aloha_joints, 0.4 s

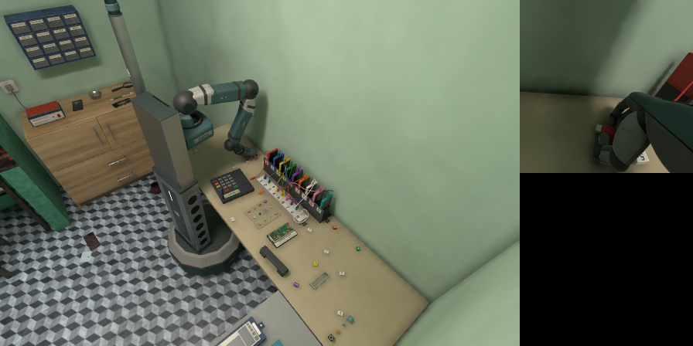R joints 19 86 121 -70 33, 403 -87 -4, 27 26 -93, 70 -71 0, 6, tips 17 31 106, 18 60 108, 7 44 69. Torso joints 806. Base. Camera -541 -1028 1249, 51 46 -73, 68 -73 1
[0.337, 1.505, 2.119, -1.221, 0.584, 0.06, 0.017, 0.031, 0.106, 0.018, 0.060, 0.108, 0.007, 0.044, 0.069, 0.806, 0.000, 0.000, 0.000]

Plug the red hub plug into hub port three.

[0.308, 1.608, 2.063, -1.404, 0.871, 0.07, 0.017, 0.031, 0.106, 0.018, 0.060, 0.107, 0.007, 0.044, 0.071, 0.806, 0.000, 0.000, 0.000]
